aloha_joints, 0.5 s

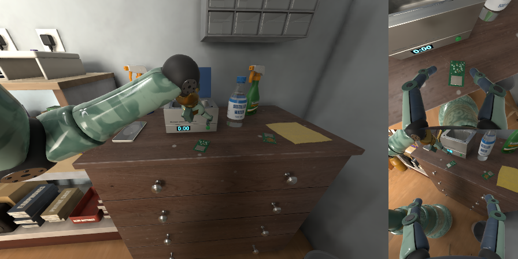R joints 45 45 -27 127 92 -79 74, 341 -59 247, 12 76 -64, 98 -19 -4, 83, tips 0 -50 96, 0 49 97. L joints 1 38 -5 129 13 -87 135, 371 278 84, 58 23 -78, 37 -93 0, 45, tips 0 28 96, 0 -28 97. Torso joints 387. Camera 102 60 243, 67 58 -47, 66 -76 0
[0.010, 0.671, -0.079, 2.244, 0.232, -1.518, 2.355, 0.54, 0.000, 0.028, 0.096, 0.000, -0.028, 0.097, 0.787, 0.790, -0.479, 2.220, 1.606, -1.373, 1.298, 1.00, 0.000, -0.050, 0.096, 0.000, 0.049, 0.097, 0.387]

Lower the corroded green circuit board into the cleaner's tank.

[-0.046, 0.630, -0.137, 2.235, 0.157, -1.457, 2.357, 0.54, 0.000, 0.028, 0.096, 0.000, -0.028, 0.097, 0.787, 0.790, -0.479, 2.219, 1.606, -1.373, 1.298, 1.00, 0.000, -0.049, 0.096, 0.000, 0.049, 0.097, 0.387]
